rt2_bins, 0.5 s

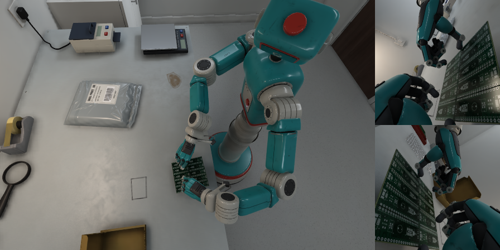R 366 236 52, 25 23 -94, 44 84 32, 20, tips 10 8 75, 11 46 73, 4 29 49, -6 27 44, -14 26 40. L 360 311 53, 30 -15 -94, -66 68 -32, 19, tips 9 -9 74, 11 -46 73, 4 -29 49, -6 -26 44, -14 -26 40. Camera 399 421 687, -9 -47 -88, -99 11 4

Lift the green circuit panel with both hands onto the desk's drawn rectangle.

0 133 128 139 128 128 128 242 128 134 125 128 128 128 128 128 128 128 128 128 128 128 128 133 128 138 128 128 128 241 129 124 125 128 128 128 128 128 128 128 128 128 128 128 128
